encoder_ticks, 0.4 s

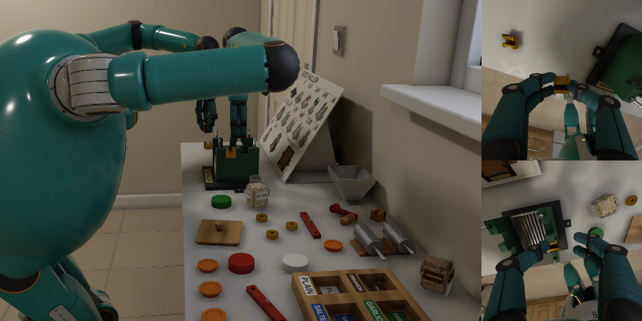R joints 106 51 -68 109 -84 96 20, 437 -76 970, 2 -4 -100, -47 -88 3, 36, tips 0 -27 145, 12 26 147, -12 26 146. L joints 104 67 -77 112 -83 85 -24, 458 174 934, 0 0 -100, -3 -100 0, 16, tips 0 16 144, 12 -18 146, -12 -17 145. Torso joints 435. Base. Camera -103 -1102 1284, 45 84 -32, 89 -46 2
3256,2626,1271,3290,1095,3141,2278,36,0,-27,145,12,26,147,-12,26,146,3235,2813,1168,3320,1106,3014,1770,16,0,16,144,12,-18,146,-12,-17,145,435,0,0,2048

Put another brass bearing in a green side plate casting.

3201,2766,1245,3292,1026,3144,2314,36,0,-26,145,12,26,147,-12,26,146,3320,2659,1184,3238,1151,3065,1701,1,0,-10,130,12,6,136,-12,4,136,435,0,0,2048
